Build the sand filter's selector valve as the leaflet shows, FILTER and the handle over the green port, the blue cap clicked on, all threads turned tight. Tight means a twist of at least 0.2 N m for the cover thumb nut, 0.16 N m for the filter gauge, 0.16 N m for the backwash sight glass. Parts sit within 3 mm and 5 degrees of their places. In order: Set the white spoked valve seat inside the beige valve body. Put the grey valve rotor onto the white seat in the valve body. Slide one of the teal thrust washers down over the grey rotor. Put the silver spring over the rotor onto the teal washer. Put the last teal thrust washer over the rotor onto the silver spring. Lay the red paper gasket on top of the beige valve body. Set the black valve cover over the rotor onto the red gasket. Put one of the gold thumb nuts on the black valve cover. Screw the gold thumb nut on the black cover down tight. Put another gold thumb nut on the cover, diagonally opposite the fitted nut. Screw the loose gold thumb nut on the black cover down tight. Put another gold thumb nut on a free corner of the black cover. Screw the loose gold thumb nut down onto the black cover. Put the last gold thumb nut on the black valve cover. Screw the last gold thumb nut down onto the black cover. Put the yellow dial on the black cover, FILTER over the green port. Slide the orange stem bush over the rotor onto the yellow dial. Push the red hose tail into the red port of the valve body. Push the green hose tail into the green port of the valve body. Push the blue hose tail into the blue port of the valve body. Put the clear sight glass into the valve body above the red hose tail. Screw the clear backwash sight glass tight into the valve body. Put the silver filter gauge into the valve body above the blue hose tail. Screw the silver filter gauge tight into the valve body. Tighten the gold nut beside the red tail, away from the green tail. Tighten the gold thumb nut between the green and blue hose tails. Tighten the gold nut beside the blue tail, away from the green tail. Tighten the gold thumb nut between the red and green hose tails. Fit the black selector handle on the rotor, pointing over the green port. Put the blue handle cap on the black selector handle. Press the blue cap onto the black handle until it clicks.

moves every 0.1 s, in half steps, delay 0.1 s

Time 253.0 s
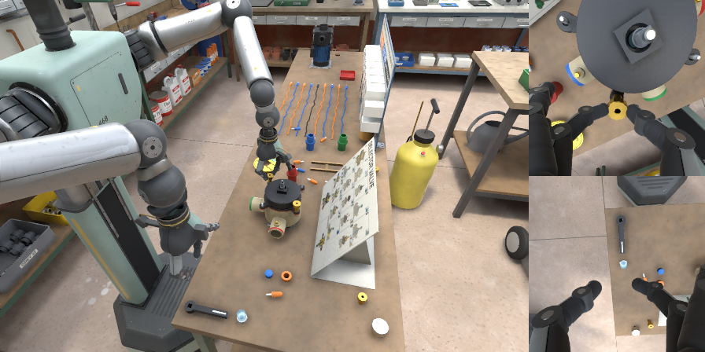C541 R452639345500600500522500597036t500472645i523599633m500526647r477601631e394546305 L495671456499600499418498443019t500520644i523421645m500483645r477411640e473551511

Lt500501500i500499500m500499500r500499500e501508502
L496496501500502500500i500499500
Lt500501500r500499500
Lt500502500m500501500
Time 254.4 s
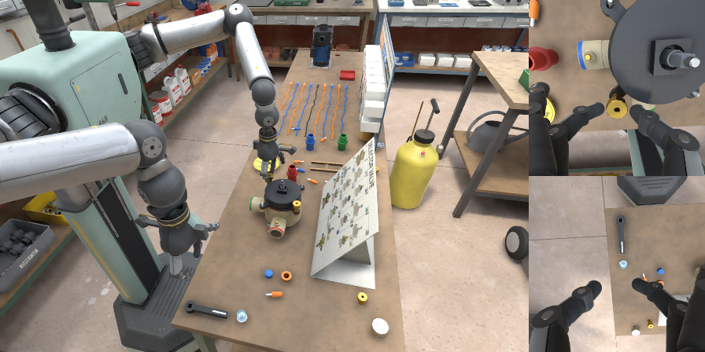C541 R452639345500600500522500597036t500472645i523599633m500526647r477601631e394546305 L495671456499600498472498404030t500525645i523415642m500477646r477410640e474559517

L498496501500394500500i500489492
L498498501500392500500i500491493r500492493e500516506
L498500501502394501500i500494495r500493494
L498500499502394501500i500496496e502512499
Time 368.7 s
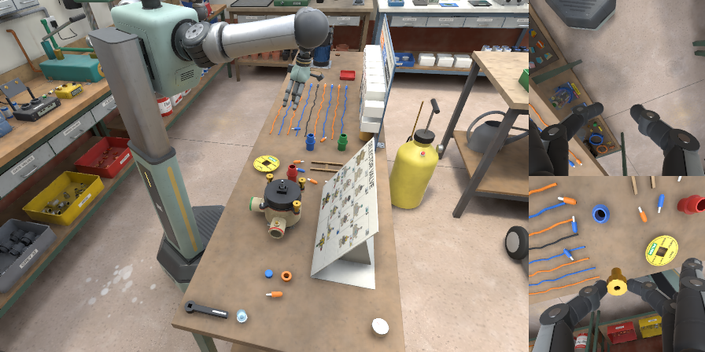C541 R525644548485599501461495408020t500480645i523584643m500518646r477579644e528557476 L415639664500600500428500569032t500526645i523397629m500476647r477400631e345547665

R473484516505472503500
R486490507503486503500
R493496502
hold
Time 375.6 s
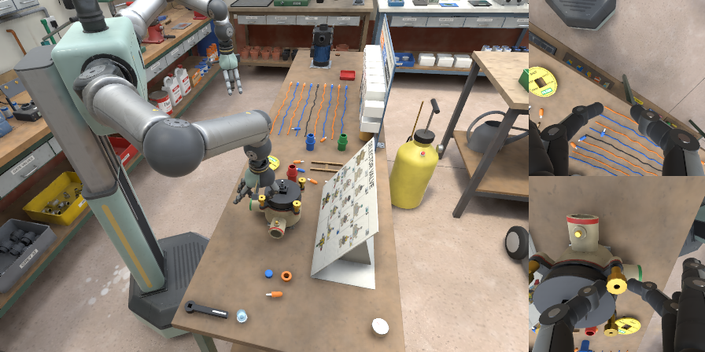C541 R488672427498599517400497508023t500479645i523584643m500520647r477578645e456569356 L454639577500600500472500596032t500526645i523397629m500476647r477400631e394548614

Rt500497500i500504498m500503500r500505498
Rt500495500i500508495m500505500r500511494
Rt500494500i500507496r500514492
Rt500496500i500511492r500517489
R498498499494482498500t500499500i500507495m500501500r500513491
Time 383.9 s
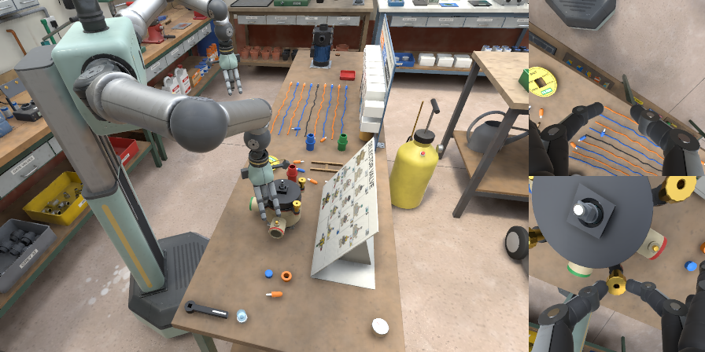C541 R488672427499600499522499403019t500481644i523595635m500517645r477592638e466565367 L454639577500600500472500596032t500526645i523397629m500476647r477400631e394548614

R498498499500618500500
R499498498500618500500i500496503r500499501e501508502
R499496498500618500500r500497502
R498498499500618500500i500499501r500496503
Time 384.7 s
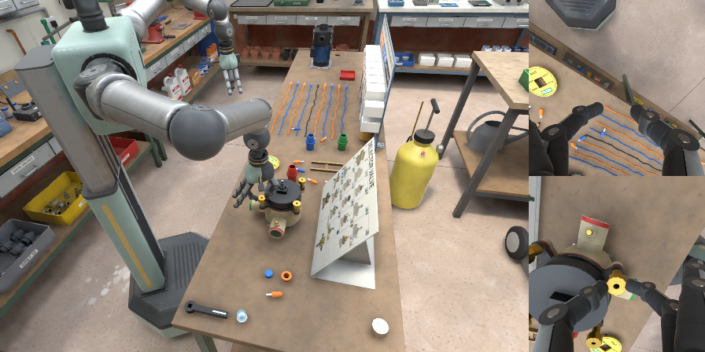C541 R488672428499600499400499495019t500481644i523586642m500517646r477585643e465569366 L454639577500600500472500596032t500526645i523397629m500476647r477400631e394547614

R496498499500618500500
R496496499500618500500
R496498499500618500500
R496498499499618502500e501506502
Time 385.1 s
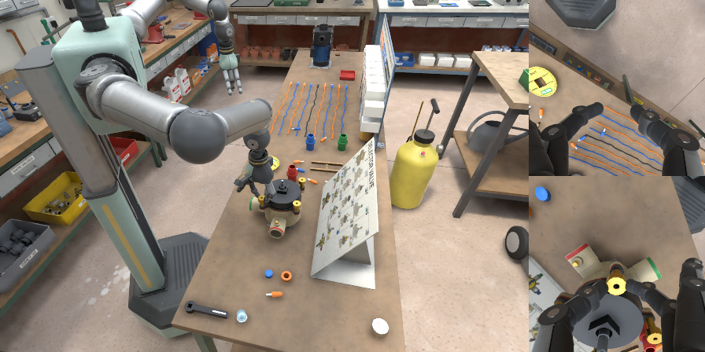C541 R488672428500600500433500574019t500481644i523584643m500517646r477587641e465570365 L454639577500600500472500596032t500526645i523397629m500476647r477400631e394547614

R496496499499618502500
R496496499500614500500t500516494i500504498m500477490r500501499
R496498499500574500500t500506498i500501499m500491497
R496498499500530500500t500499500i500499500m500499500r500501500
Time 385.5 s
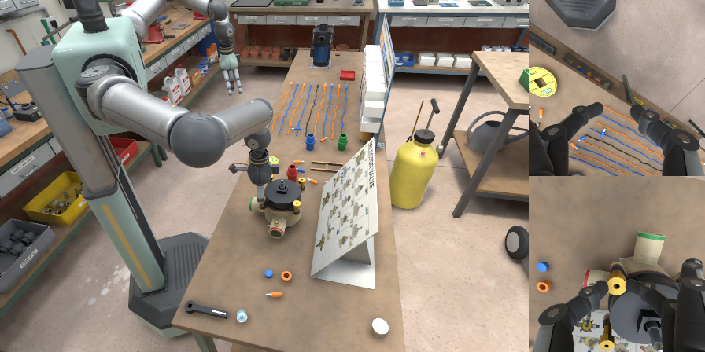C541 R489672427499600499513501599019t500481644i523585643m500517646r477587641e465572365 L454639577500600500472500596032t500526645i523397629m500476647r477400631e394548614

Ri500499501m500501500r500502499
Rt500499500
Rt500499500
Rt500497500i500502499m500502500r500503498
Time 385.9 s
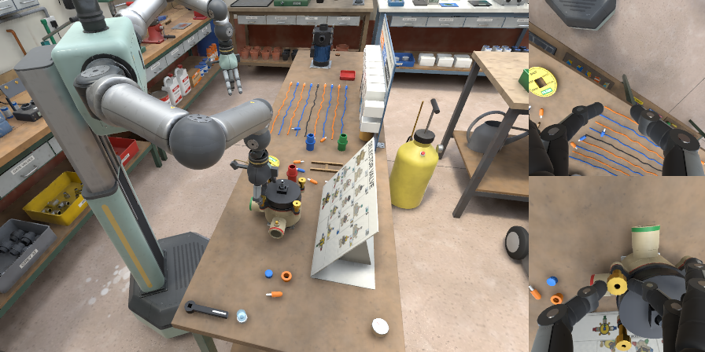C541 R488672427499600499526501597023t500479644i523585642m500520646r477587641e465572365 L454639577500600500472500596032t500526645i523397629m500476647r477400631e394548614

Rt500496500i500503498m500504499
hold
R498498499500486500500i500505497m500503500r500505497e505492503
R498498501500442500500i500506496r500506496
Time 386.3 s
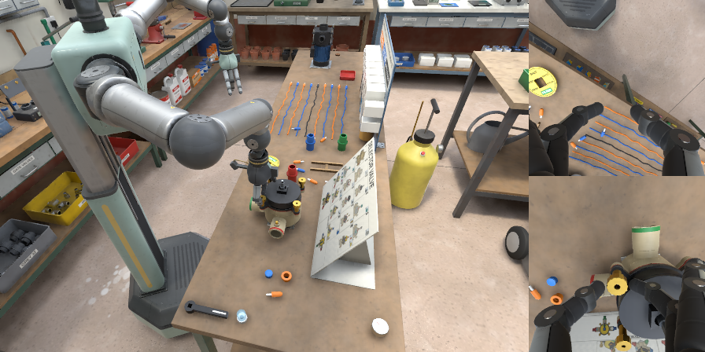C541 R488672427499600499524501597029t500476644i523586642m500523646r477590639e465572365 L454639577500600500472500596032t500526645i523397629m500476647r477400631e394548614

R498498501500402500500t500499501i500512491r500506496
R496500499500384500500i500508494r500507495
R496498499500382500500e503490503
R496498499500382500500t500499500i500510492r500505496
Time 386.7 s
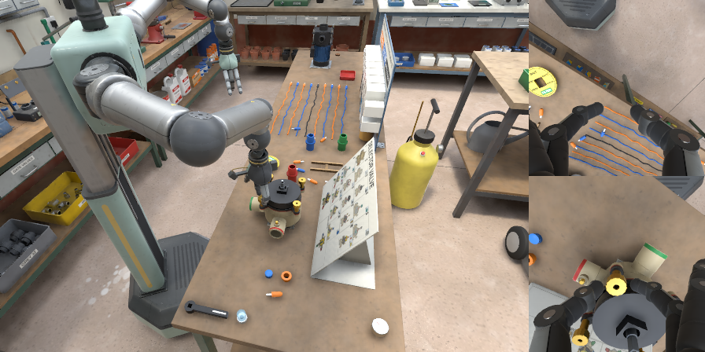C541 R488672427499600499455500589032t500474645i523593637m500524646r477597634e465571365 L454639577500600500472500596032t500526645i523397629m500476647r477400631e394547614

R500496500501384498500
R498494499500382500500r500504496e503490503
R498494499500382500500i500504496r500504497
R498496499500382500500i500503498e503488503
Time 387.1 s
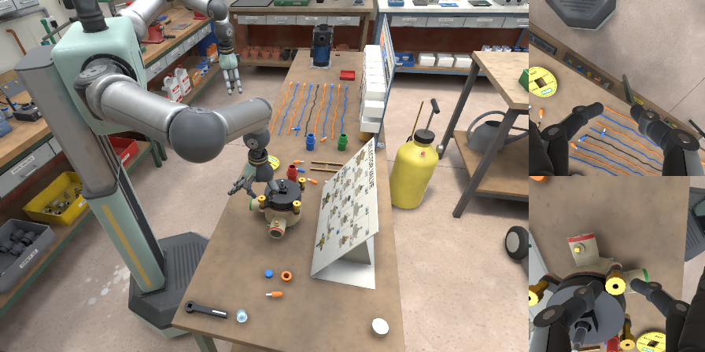C541 R488671427499600499402499522033t500474645i523601631m500524646r477600632e465569365 L454639577500600500472500596032t500526645i523397629m500476647r477400631e394548614

R498498499500382500500r500504497
R498498499500384500500r500502498
R498498499500382500500e503492503
R498500499500382500500
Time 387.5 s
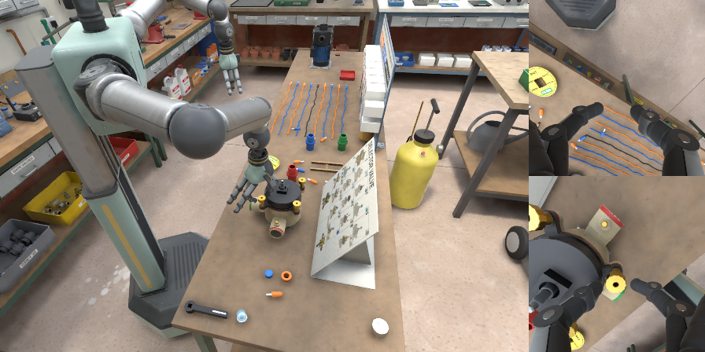C541 R488671427499600499421499439033t500474645i523602629m500524646r477602630e466568366 L454639577500600500472500596032t500526645i523397629m500476647r477400631e394548614

R498500499500382500500r500502498e505488505
R499502498500384500500
R498502499502384501500t500502500m500499500r500502498
R498502499500382500500t500505500m500496500e505488505
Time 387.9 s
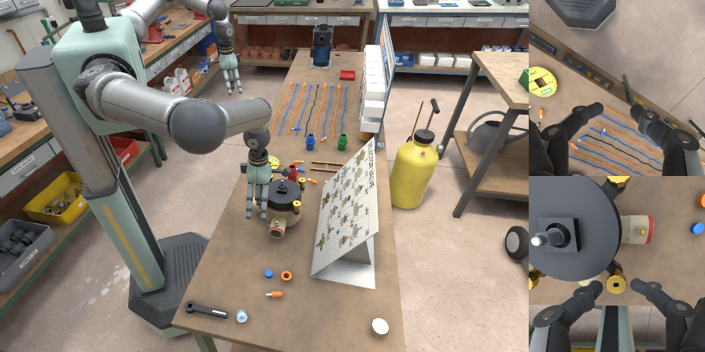C541 R488672427499600499496499400033t500474645i523603629m500524646r477601631e466566367 L454639577500600500472500596032t500526645i523397629m500476647r477400631e394547614

R498500499501382498500
R498498499501382498500t500505500m500496500
R498498499500398500500t500504500m500496500
R498498499500442500500t500504499i500499501m500495499r500502498
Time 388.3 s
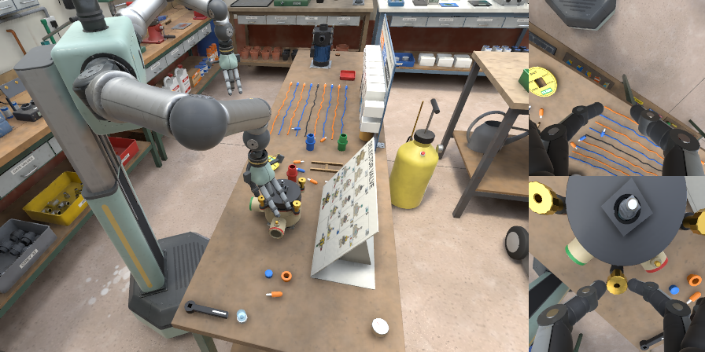C541 R488672427500600499574500432025t500478645i523603629m500521646r477600632e466564367 L454639577500600500472500596032t500526645i523397629m500476647r477400631e394547614

R498498499500494500500t500511496i500496504m500483494r500499500
R498498499500556500500t500518492i500494505m500472487r500497503e503496505
R498498499500598500500t500520491i500494505m500470485r500494504
R498498499500616500500t500521492i500494505m500470486r500495504
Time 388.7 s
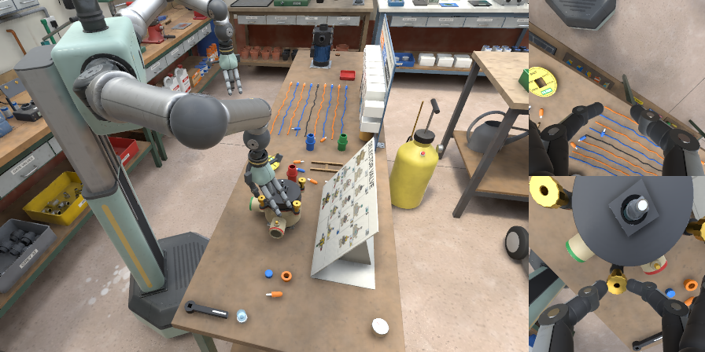C541 R488672427499600499566500425020t500480644i523599632m500518646r477597635e466563368 L454639577500600500472500596032t500526645i523397629m500476647r477400631e394548614

R498498499500620500500t500520492i500494505m500471486r500494504
R498498499500618500500i500493505r500493504
R498498499500618500500i500493505r500495503e501502498
R499498498500618500500r500494504
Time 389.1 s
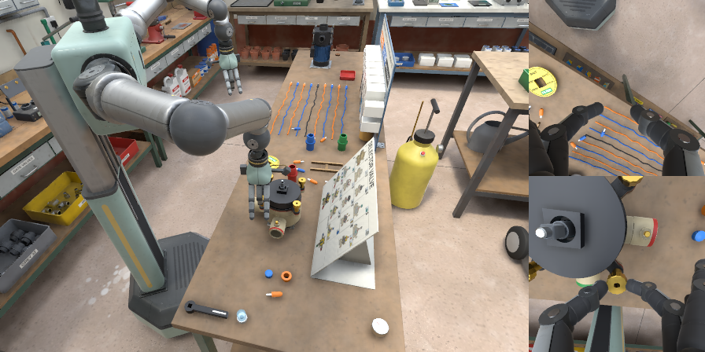C541 R488672428499600499484499401020t500480644i523592638m500518646r477589640e466566366 L454639577500600500472500596032t500526645i523397629m500476647r477400631e394548614

R499498498500618500500i500495503r500493504
R497498497500616500500
R497498497500618500500r500498501e500506500
R497498497498618499500i500497501r500498501
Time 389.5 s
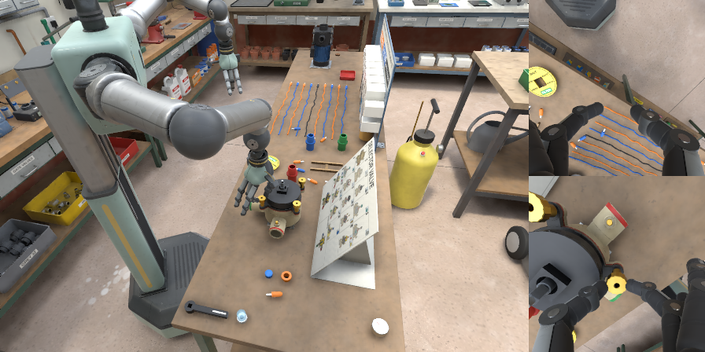C541 R488672428499600500413499450020t500480644i523586642m500518646r477582644e465568366 L454639577500600500472500596032t500526645i523397629m500476647r477400631e394547614

R497498497498616501500
R497498497499618502500i500497501
R495498497500620500500i500495502e499506498
R495498497500616500500
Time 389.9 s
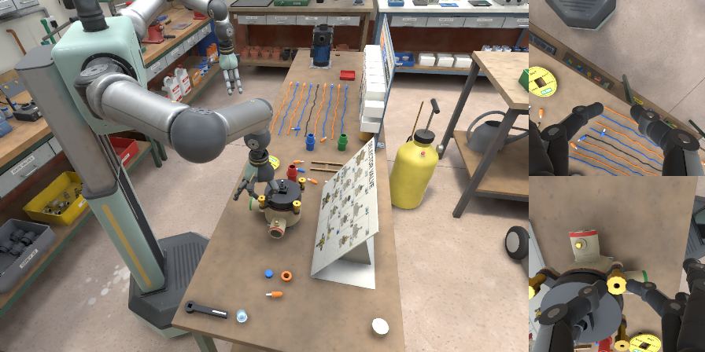C541 R488672428499600499406499534020t500480644i523583643m500518646r477581644e465570366 L454639577500600500472500596032t500526645i523397629m500476647r477400631e394547614

R494496498500618500500i500495502r500499500
R494496498500618500500e501504502 Le504502499
R494498498500618500500
R494498498499616502500r500498501
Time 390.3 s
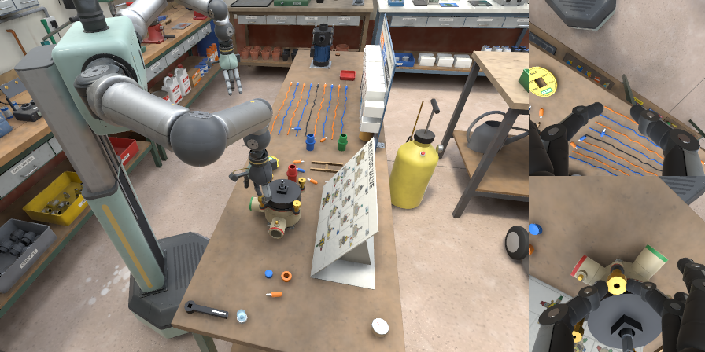C541 R489672428500600499466501594020t500480644i523578645m500518646r477580644e465571365 L454639577500600500472500596032t500526645i523397629m500476647r477400631e394548614

R494496500501604502500t500514495m500480492e501504502 Le504500499
R494496500500560500500t500503499m500495499r500499500
R494498500500522500500t500499500i500501500m500501500r500501500
hold
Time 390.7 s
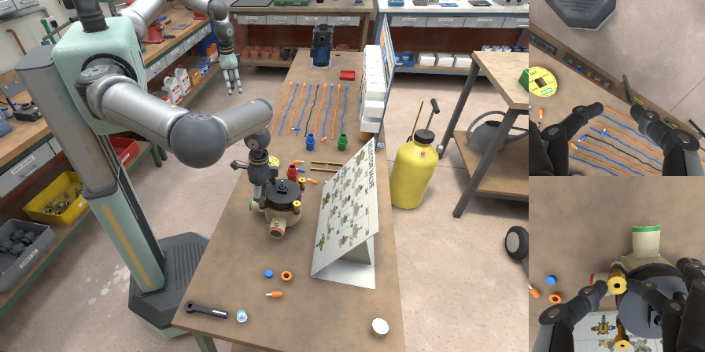C541 R488672427500600499525501597022t500480645i523577645m500519646r477578645e465572365 L454639577500600500472500596032t500526645i523397629m500476647r477400631e394548614

R496498501t500499500
Rt500499500i500499500m500500499
Rt500496500i500499500m500502500
Rm500503500
R498498499500492500500m500502500
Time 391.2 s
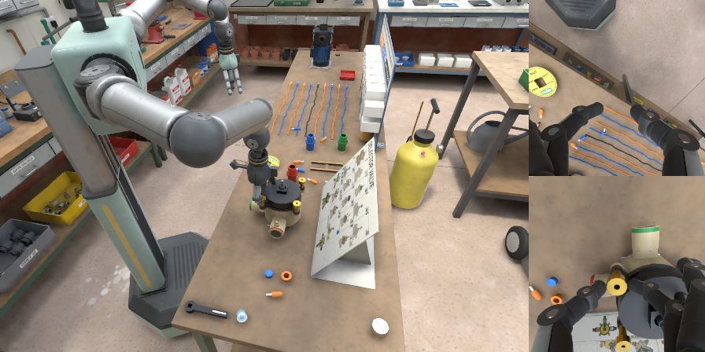C541 R488672428499600499526501597026t500478645i523577645m500521646r477580645e465572365 L454639577500600500472500596032t500526645i523397629m500476647r477400631e394548614

R498498499500450500500i500510495m500502500r500508495
R501500498500406500500i500514493r500515490
R501500498500386500500t500499500i500518490r500516490e505490505
R498498499500382500500i500516489m500501500r500513491
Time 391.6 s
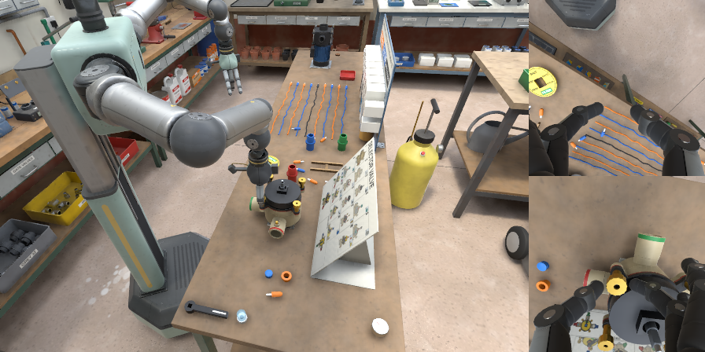C541 R488672427499600499490501600031t500475645i523585642m500523646r477586641e465572365 L454639577500600500472500596032t500526645i523397629m500476647r477400631e394548614

R498496501501382498500i500511491r500510493
R496498501501384498500i500507494r500506495
R498496499500382500500e505486505
R499494498500382500500r500502498
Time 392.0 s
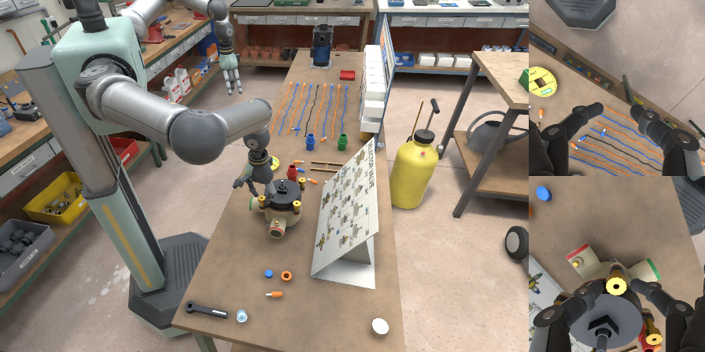C541 R488672428500600499417500556032t500474645i523600631m500524646r477600631e465570365 L454639577500600500472500596032t500526645i523397629m500476647r477400631e394548614

R498494499500382500500i500501499
R498498499500384500500r500501499
R498498499500382500500e503490503
R498498499500380500500
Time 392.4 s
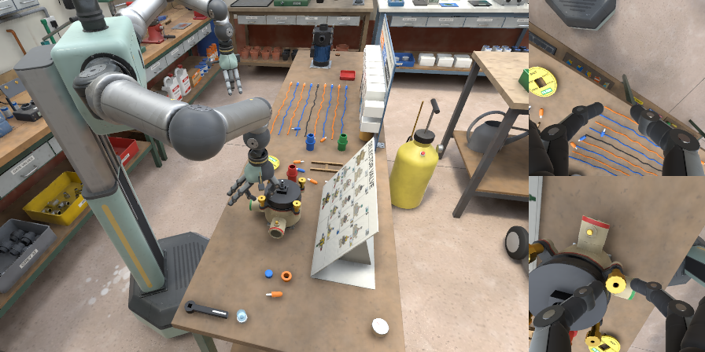C541 R488671427499600499404499473032t500474645i523602629m500524646r477602630e465568366 L454639577500600500472500596032t500526645i523397629m500476647r477400631e394548614

R498498499500380500500
R498500499500384500500e503490503
R498502499500382500500
R498504499500382500500t500501500m500499500
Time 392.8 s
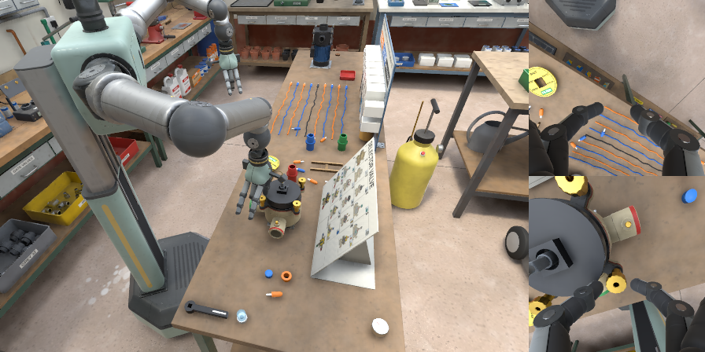C541 R488671427499600499460499408032t500474645i523602629m500524646r477603629e466566366 L454639577500600500472500596032t500526645i523397629m500476647r477400631e394548614

R499502498500382500500t500505500m500496500e503490503
R499500498500384500500
R498498499500382500500m500496500
R498498501500390500500t500499500m500496500e505490505
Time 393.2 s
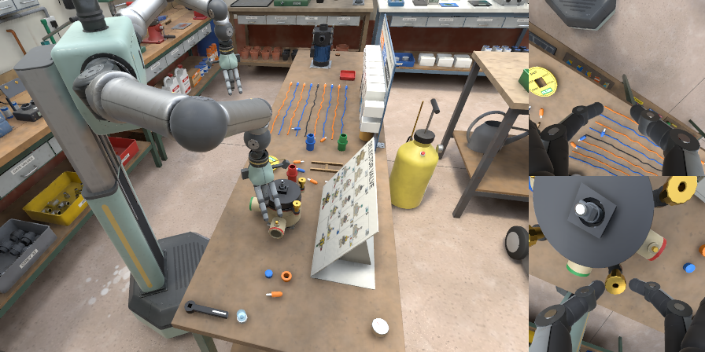C541 R488672427499600499545499411027t500477645i523602629m500522646r477603629e466564367 L454639577500600500472500596032t500526645i523397629m500476647r477400631e394548614

R498498499502428501500t500504499i500499501m500494499r500499501
R498498499500482500500t500512496i500496503m500483494r500494505
R498500499500546500500t500519492i500494505m500473487
R498498499500594500500t500519492i500494505m500472486r500494505e500506500
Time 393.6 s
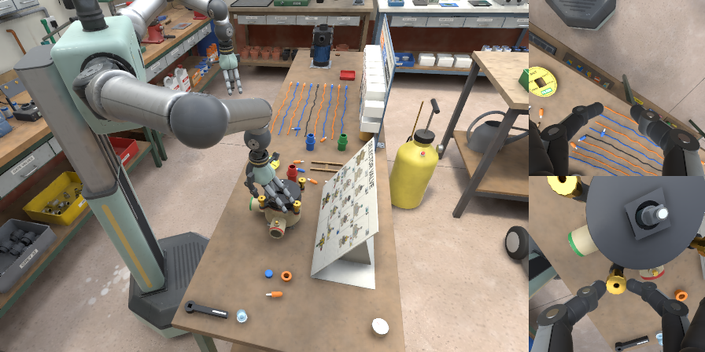C541 R488672427499600499583500444021t500479644i523601630m500518646r477601630e467563368 L454639577500600500472500596032t500526645i523397629m500476647r477400631e394547614

R498498499501616498500t500520492i500494505m500471486r500494505
R498498499501616498500i500494505r500494505
R498498499500618500500i500493505r500493505e501504498
R498498499500620500500i500493504r500494504
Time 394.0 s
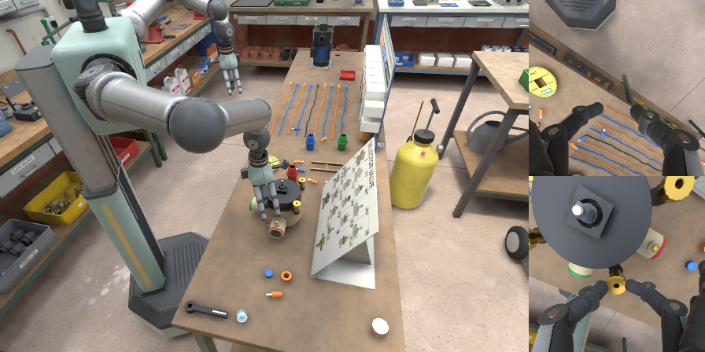C541 R488672427500600499521500402019t500481644i523594636m500517645r477594636e466565366 L454639577500600500472500596032t500526645i523397629m500476647r477400631e394548614

R498498499500618500500i500493504
R499498498500618500500i500493504r500496502
R499498498500618500500i500493504r500496502e501504502
R499498498500618500500i500493504r500496502
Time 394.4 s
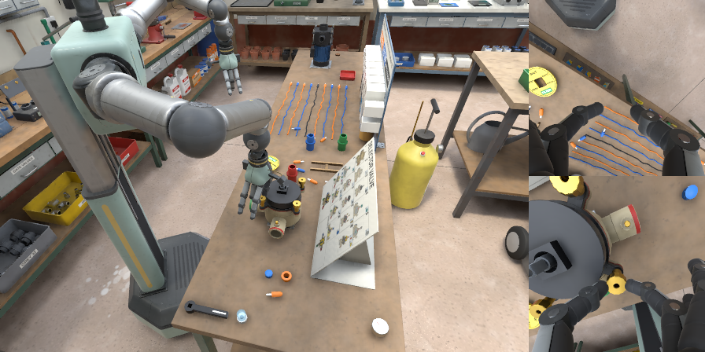C541 R488672427499600500438499421019t500481644i523586641m500517646r477588640e465567366 L454639577500600500472500596032t500526645i523397629m500476647r477400631e394548614

R499498498499616502500i500493503r500495503
R499498498499618502500
R497498497498620499500
R497498497498618499500e502502501
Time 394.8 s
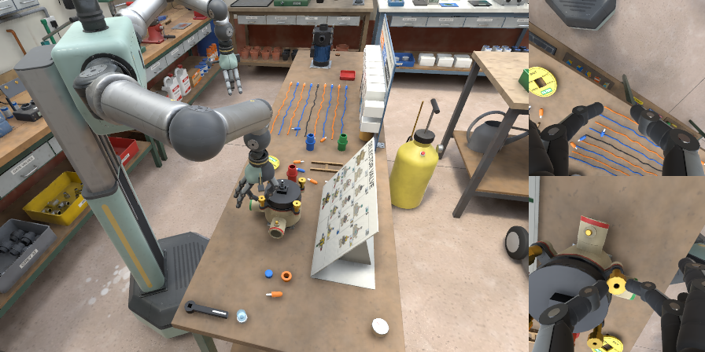C541 R488672428499600500400499497019t500481644i523578645m500517646r477583643e465569365 L454639577500600500472500596032t500526645i523397629m500476647r477400631e394548614

R497498497500618500500
R496498499500618500500
R496498499500618500500
R496498499500620500500t500518493m500472487e502502501
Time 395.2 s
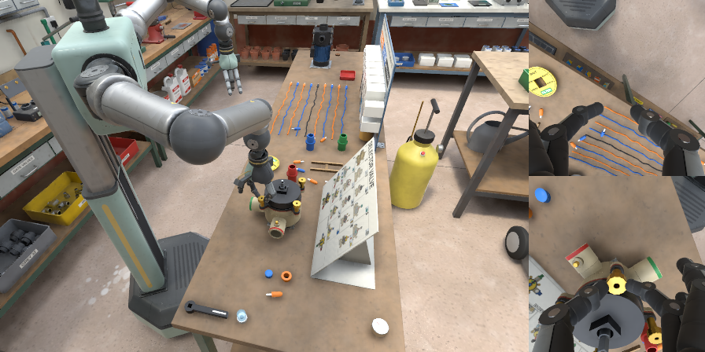C541 R488672428500600499434501575018t500481644i523577645m500517646r477581644e465571365 L454639577500600500472500596032t500526645i523397629m500476647r477400631e394548614

R496498499502620501500
R496498499502610501500t500513495m500479491
R496498499499570502500t500505499m500492498
R496498499499526502500t500499500m500500499
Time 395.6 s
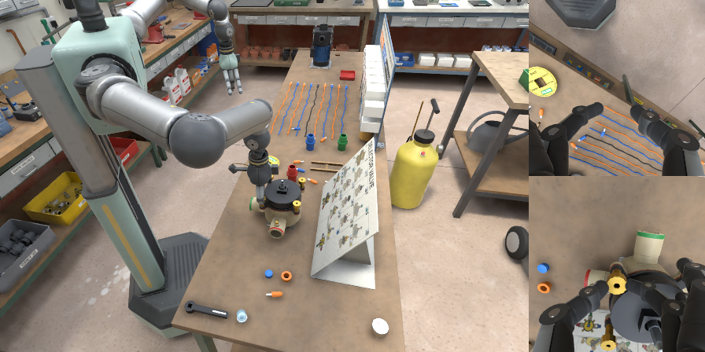C541 R488672427500600500515500599019t500481644i523577645m500517646r477581644e464572364 L454639577500600500472500596032t500526645i523397629m500476647r477400631e394548614

Rm500500499
Rm500500499
Rt500499500m500500499
Rt500497500i500502499m500502500r500501499
Rt500496499m500503500
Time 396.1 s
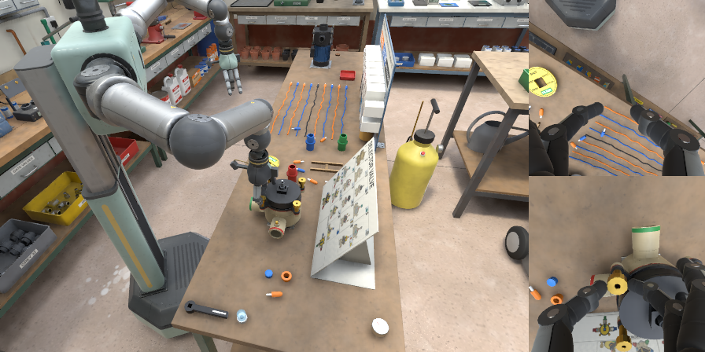C541 R488672427499600499526501597024t500479644i523577645m500520646r477581644e465572365 L454639577500600500472500596032t500526645i523397629m500476647r477400631e394548614

R498498499501496498500m500503500
R498498499501460498500t500498500i500507497r500507496
R498498501500414500500t500498501i500515492m500502501r500513492e506488508
R498498501500388500500i500515492r500513491
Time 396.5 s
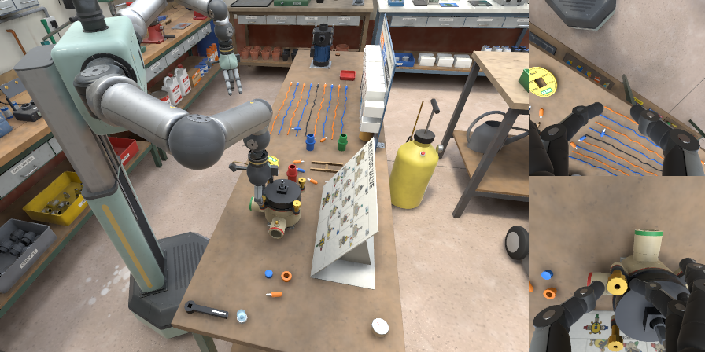C541 R488672427499600500505501600030t500476644i523582643m500523646r477585642e464572364 L454639577500600500472500596032t500526645i523397629m500476647r477400631e394548614

R498498499500382500500i500513491r500513491
R498498499500382500500i500511492r500510492
R498498499500384500500i500508493e506490508
R498496499500382500500i500506495r500503497
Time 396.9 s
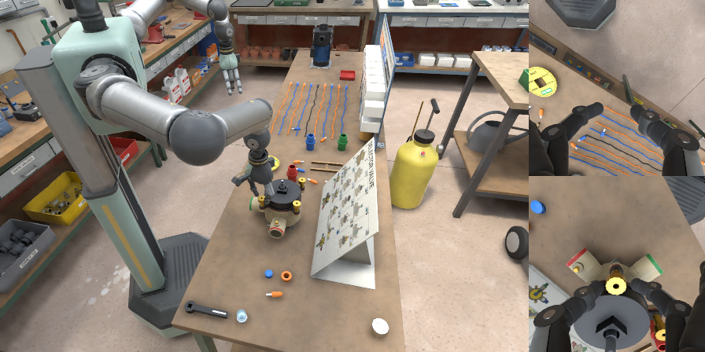C541 R488672428499600499427500568032t500474645i523599633m500525647r477600631e465571365 L454639577500600500472500596032t500526645i523397629m500476647r477400631e394548614

R498494499501382498500
R498496499501384498500i500504497r500503498
R498496499500384500500e505486505
R499498498500382500500i500503497r500504496
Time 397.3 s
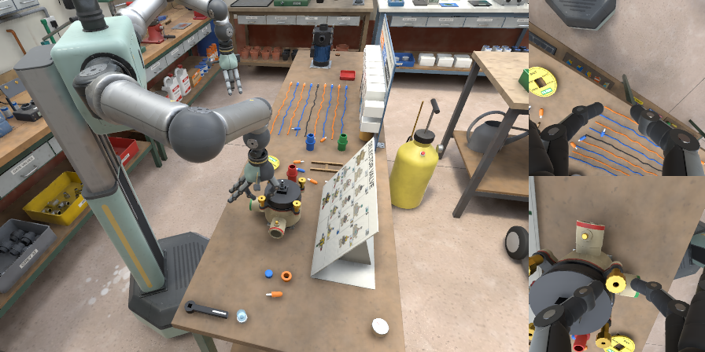C541 R488671428499600500401499488032t500474645i523601631m500525647r477600632e465569365 L454639577500600500472500596032t500526645i523397629m500476647r477400631e394548614

R498498499500382500500i500501499r500502498
R496500499500382500500
R498500499501382498500r500501499e504490507
R499500498501382498500
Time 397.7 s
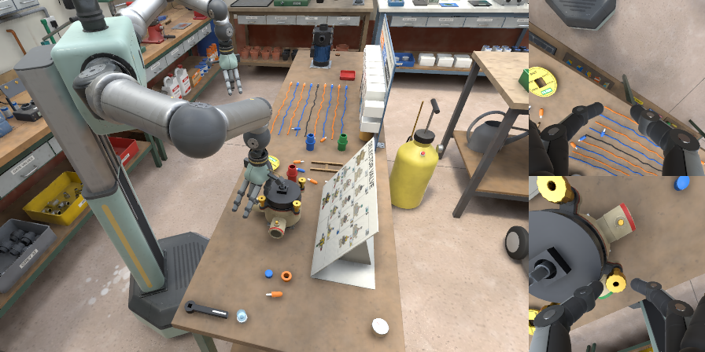C541 R488672427499600499446499416032t500474645i523603629m500525647r477602629e466567366 L454639577500600500472500596032t500526645i523397629m500476647r477400631e394548614

R498502499500382500500t500501500m500499500
R498502499500382500500t500504500m500495500
R498500499500382500500t500505500e506490510
R498498499500382500500m500495500
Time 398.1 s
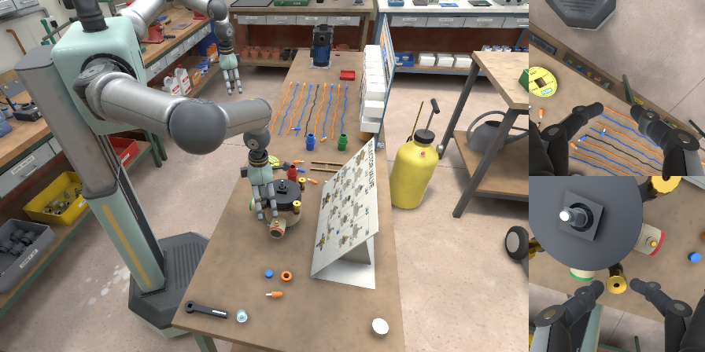C541 R488672427499600499531500405029t500476645i523603629m500522647r477603629e466566367 L454639577500600500472500596032t500526645i523397629m500476647r477400631e394548614

R498498499500384500500t500501500m500498499
R498498499500422500500t500507498i500497503m500488496r500497502e503490503
Rt500515494i500494505m500477490r500494505
R498498499500534500500t500521491i500494505m500468485r500494505
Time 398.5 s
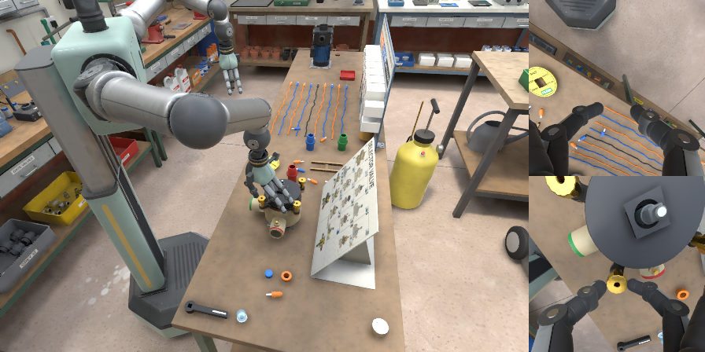C541 R488672427499600499584500445022t500479645i523602630m500519646r477601630e466563368 L454639577500600500472500596032t500526645i523397629m500476647r477400631e394548614

R498498501500586500500i500494505r500494505
R499498502501612498500i500494505r500494505
R499498502501618498500i500494505r500493505e501506502
R500498500500618500500i500493505r500493504
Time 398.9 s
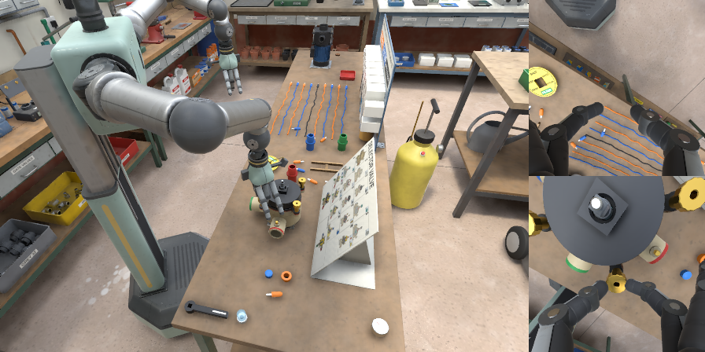C541 R488672427499600499536500407019t500480644i523595636m500517646r477594636e466565367 L454639577500600500472500596032t500526645i523397629m500476647r477400631e394548614

R500498500500618500500r500493504
R500500500500618500500r500493504
R501498498500618500500i500497502r500493504e501504502
R499498498498620499500
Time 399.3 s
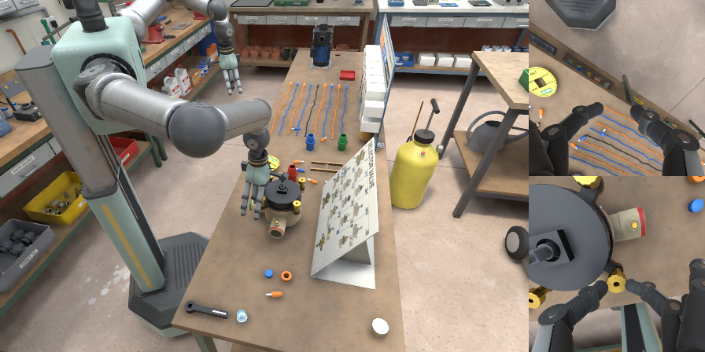C541 R488672428499600500451499413019t500480644i523589640m500517646r477586641e466567366 L454639577500600500472500596032t500526645i523397629m500476647r477400631e394548614

R499498498498618499500i500497502r500494503
R499500498500618500500i500499501r500495503
R499500496500620500500e500508500
R497500495500618500500
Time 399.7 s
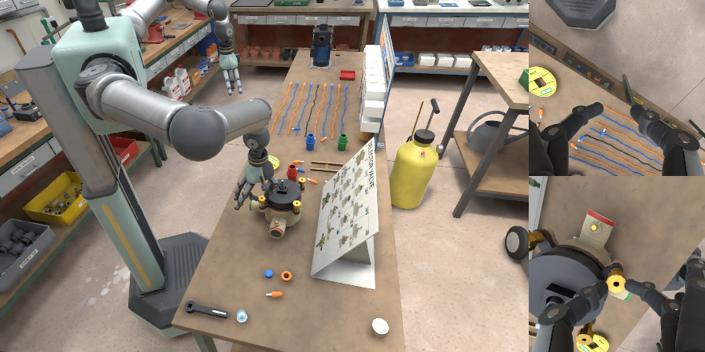C541 R488672428500600500402500482019t500480644i523587641m500517646r477580644e465569366 L454639577500600500472500596032t500526645i523397629m500476647r477400631e394548614

R497500495499616502500i500501499m500472486
R497500495499616502500e501506502
R495500497499618502500
R495500497500620500500
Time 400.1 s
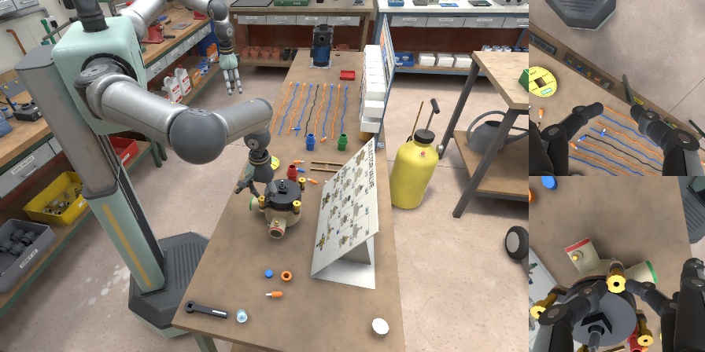C541 R489672428500600500423500564019t500480644i523585643m500517646r477578645e465570365 L454639577500600500472500596032t500526645i523397629m500476647r477400631e394548614

R495500497499618502500e501506502 Le504502499
R495500497499618502500
R494500498499614502500t500516494m500476489
R492500498500578500500t500507498i500502499m500490497
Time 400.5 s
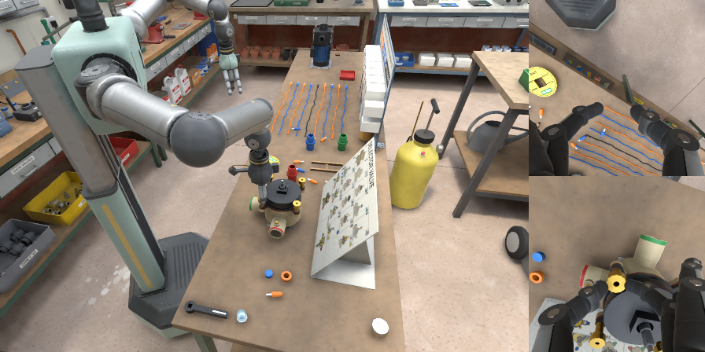C541 R489672428500600499501501600019t500480644i523584643m500517646r477578645e465571365 L454639577500600500472500596032t500526645i523397629m500476647r477400631e394548614

R492500498500532500500t500499500i500501500m500500501
Rm500501500
R494500500t500499500
Rt500499500m500500499
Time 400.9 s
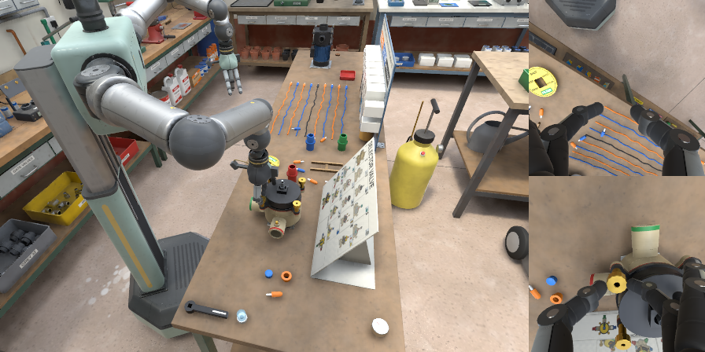C541 R488672427500600499526501597023t500479644i523584643m500520647r477578645e464573364 L454639577500600500472500596032t500526645i523397629m500476647r477400631e394548614

Rt500497500i500503498m500502499r500504498
R498498499500500500500t500495500m500504499
Ri500502499r500504498
R498498499500470500500t500498500i500503499r500505498e502492507
